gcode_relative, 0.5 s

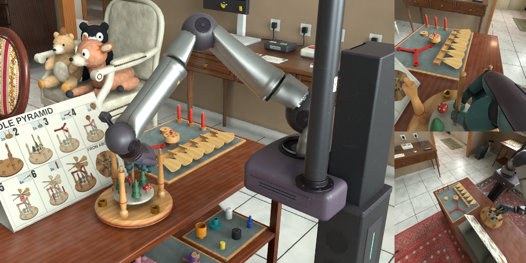R 465 284 131, 51 -3 -86, -5 -100 1, 0, tips 15 38 125, 16 56 126, 7 44 65, -10 41 58, -22 41 53. Base. Camera -508 1060 790, 62 -67 -40, -73 -68 1

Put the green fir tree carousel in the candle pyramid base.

G91 G1 X0.4 Y-0.5 Z-3.6
